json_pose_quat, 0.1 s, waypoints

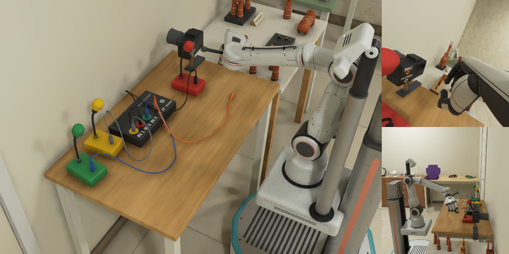R 534 -228 136, 37 -35 -86, 15 -89 43, 9, tips 25 45 155, 25 88 156, 8 62 106, -14 57 94, -30 56 85. Base. Camera -146 1281 1266, 35 -64 -69, -88 -48 0
{"arm": {"position": [0.534, -0.228, 0.136], "rotation": [0.205, 0.957, 0.117, 0.169], "gripper": 0.009, "thumb": [0.025, 0.045, 0.155], "index": [0.025, 0.088, 0.156], "middle": [0.008, 0.062, 0.106], "ring": [-0.014, 0.057, 0.094], "little": [-0.030, 0.056, 0.085]}, "base": [0.000, 0.000, 0.000]}

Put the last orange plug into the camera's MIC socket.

{"arm": {"position": [0.490, -0.198, 0.116], "rotation": [0.196, 0.956, -0.107, 0.188], "gripper": 0.008, "little": [-0.030, 0.055, 0.085]}}
